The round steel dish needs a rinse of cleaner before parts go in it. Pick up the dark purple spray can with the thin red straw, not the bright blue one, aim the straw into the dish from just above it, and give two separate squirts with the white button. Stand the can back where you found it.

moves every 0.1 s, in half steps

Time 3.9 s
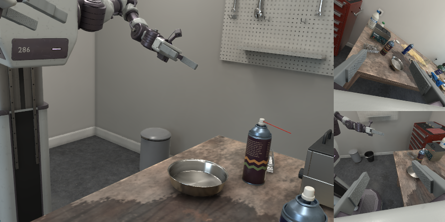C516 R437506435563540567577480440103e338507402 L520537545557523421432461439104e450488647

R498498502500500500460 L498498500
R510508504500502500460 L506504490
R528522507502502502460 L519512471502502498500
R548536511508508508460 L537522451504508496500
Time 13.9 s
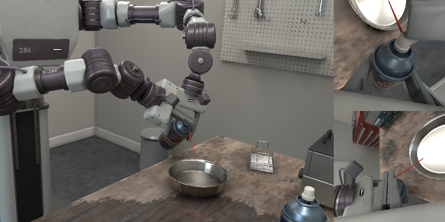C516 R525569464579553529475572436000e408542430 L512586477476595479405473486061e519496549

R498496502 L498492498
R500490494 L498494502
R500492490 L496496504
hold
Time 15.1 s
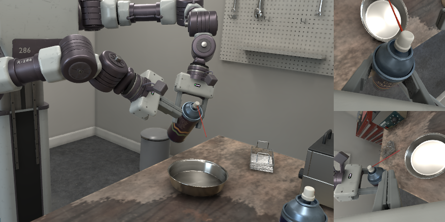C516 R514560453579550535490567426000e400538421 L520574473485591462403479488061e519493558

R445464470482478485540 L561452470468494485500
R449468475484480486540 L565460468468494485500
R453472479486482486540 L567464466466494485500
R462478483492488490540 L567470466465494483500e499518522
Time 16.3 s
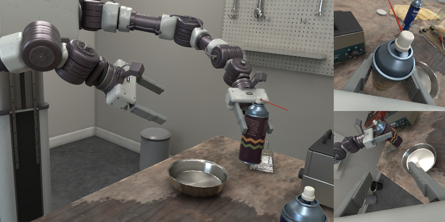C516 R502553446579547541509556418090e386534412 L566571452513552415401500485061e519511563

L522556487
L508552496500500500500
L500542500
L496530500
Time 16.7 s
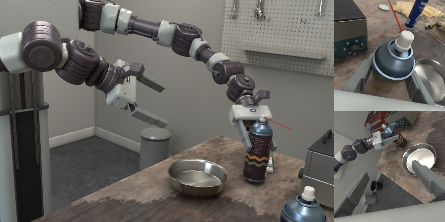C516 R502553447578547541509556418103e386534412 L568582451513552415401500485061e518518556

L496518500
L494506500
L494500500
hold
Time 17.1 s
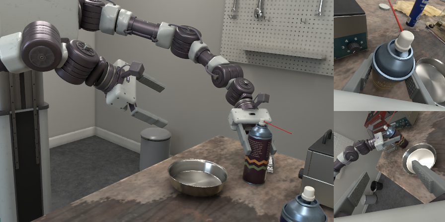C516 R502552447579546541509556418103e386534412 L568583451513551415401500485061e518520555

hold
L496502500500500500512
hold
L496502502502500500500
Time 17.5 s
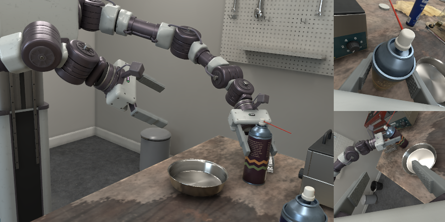C516 R502553447578546541509557418103e386534412 L568584451513551415401500485069e517521555

hold
L496496500
hold
L494490510500500500531
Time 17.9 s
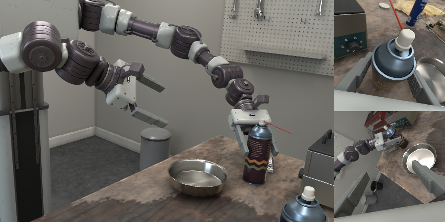C516 R502553446579546541509557418103e386534412 L568584451513552415401500485074e517520555

L493480528
L489466548
L486452566
L484446574
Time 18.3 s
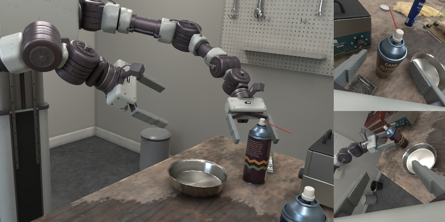C516 R502553447578546541509557418103e386534412 L567576462514552415401500484104e518515567

L486446570
L486452560
L489460544
L493474528
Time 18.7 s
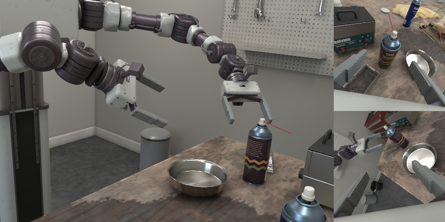C516 R502552447579546541509557418103e386534412 L565567474514551415401500484104e517509582

L494488512
hold
L496498500
hold
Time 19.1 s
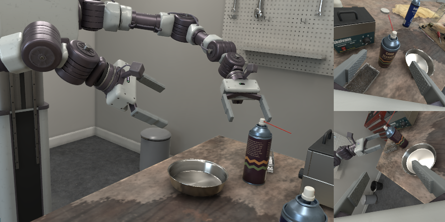C516 R502553446578547541509557418103e386534412 L564567475513552415401500485104e516508584

hold
hold
hold
R496498500
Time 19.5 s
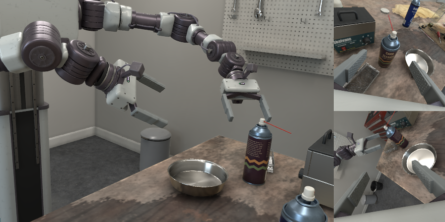C516 R502553447578546541509556418103e386534412 L564567475513552415401500485104e516508584

hold
hold
hold
hold
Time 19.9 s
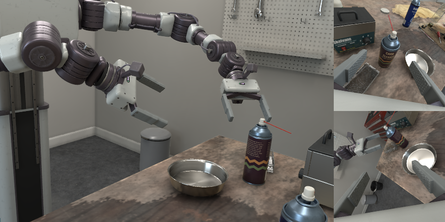C516 R502552447578546541509556418103e386534412 L564567475513552415401500485104e516508584

done
